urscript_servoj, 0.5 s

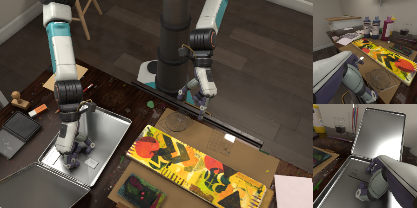R joints -6 36 -11 74 15 -21 72, 444 -414 0, 33 35 -88, 72 -70 0, 15, tips 17 23 105, 17 74 105, 7 33 78, -8 28 70, -18 31 62. L joints -14 3 -33 100 -27 -41 79, 367 -47 59, 22 -53 -82, -91 -41 2, 57, tips 15 5 122, 16 -99 120, 6 -37 87, -9 -32 78, -18 -32 70. Torso joints 564. Camera 910 -291 896, -57 13 -81, 23 97 0
servoj([-0.1044, 0.6361, -0.1982, 1.2950, 0.2694, -0.3598, 1.2497]) # right
rq_move(213) # right
set_thumb([0.017, 0.023, 0.105]) # right
set_index([0.017, 0.074, 0.105]) # right
set_middle([0.007, 0.033, 0.078]) # right
set_ring([-0.008, 0.028, 0.070]) # right
set_little([-0.018, 0.031, 0.062]) # right
servoj([-0.2446, 0.0459, -0.5691, 1.7374, -0.4672, -0.7203, 1.3858]) # left
rq_move(98) # left
set_thumb([0.015, 0.005, 0.122]) # left
set_index([0.016, -0.099, 0.120]) # left
set_middle([0.006, -0.037, 0.087]) # left
set_ring([-0.009, -0.032, 0.078]) # left
set_little([-0.018, -0.032, 0.070]) # left
set_torso([0.564])

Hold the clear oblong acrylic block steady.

servoj([-0.1797, 0.7139, -0.1655, 1.5017, 0.3102, -0.4733, 1.2607]) # right
rq_move(190) # right
set_thumb([0.016, 0.016, 0.106]) # right
set_index([0.016, 0.079, 0.105]) # right
set_middle([0.007, 0.036, 0.086]) # right
set_ring([-0.008, 0.031, 0.078]) # right
set_little([-0.018, 0.033, 0.070]) # right
rq_move(96) # left
set_index([0.015, -0.099, 0.120]) # left
set_ring([-0.009, -0.032, 0.077]) # left
set_little([-0.018, -0.032, 0.071]) # left
